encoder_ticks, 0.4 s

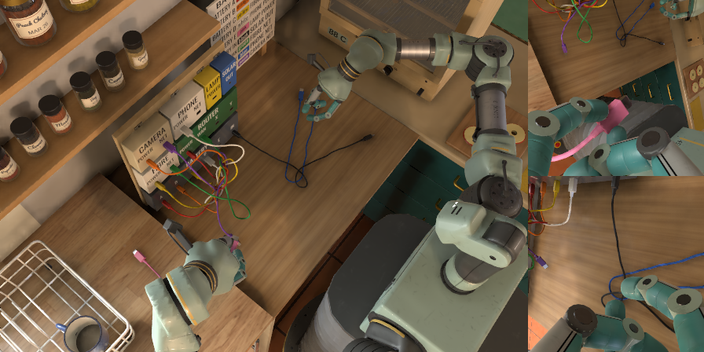R joints 99 64 -102 101 -79 60 -55, 534 -257 170, 27 58 -77, -32 -70 -64, 21, tips 0 28 100, 12 7 147, -12 6 147. L joints 129 67 -84 110 -76 102 -49, 371 229 446, 18 -61 -77, 21 -74 64, 25, tips 0 -29 102, 14 -8 146, -14 -7 147. Torso joints 390. Base. Camera 148 435 1333, 27 -36 -89, -77 -64 2
3171,2779,883,3192,1145,2726,1422,21,0,28,100,12,7,147,-12,6,147,3518,2807,1095,3297,1183,3210,1493,25,0,-29,102,14,-8,146,-14,-7,147,390,0,0,2048

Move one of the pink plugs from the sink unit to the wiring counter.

3172,2779,883,3192,1146,2727,1422,21,0,28,100,12,7,147,-12,6,147,3518,2692,1148,3329,1319,3158,1487,9,0,-29,102,5,-7,143,-4,-7,143,390,0,0,2048
